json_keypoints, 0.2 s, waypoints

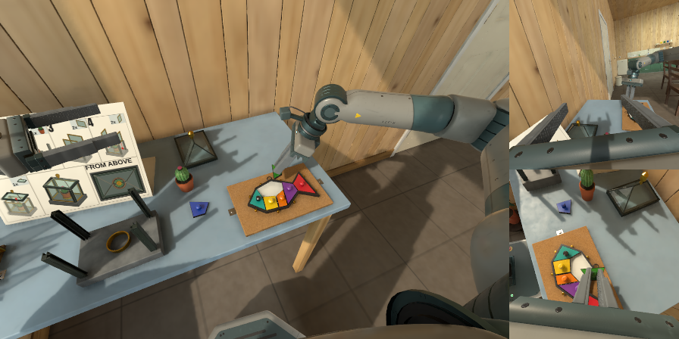R 561 -202 88, 16 35 -92, 92 -39 1, 15. L 587 214 312, 46 -88 -14, -89 -46 -1, 128. Camera 131 -18 599, 64 -16 -75, -24 -97 0
{"right": {"points": [541.9, -244.7, 198.3, 544.8, -195.7, 87.5, 576.7, -209.0, 87.8]}, "left": {"points": [532.6, 319.8, 328.5, 521.5, 180.3, 311.2, 653.0, 248.2, 313.0]}}

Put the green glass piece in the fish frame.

{"right": {"points": [517.6, -242.5, 169.9, 521.5, -194.4, 59.6, 540.7, -199.9, 59.6]}, "left": {"points": [533.0, 320.3, 328.3, 522.0, 180.8, 310.9, 653.5, 248.7, 312.8]}}
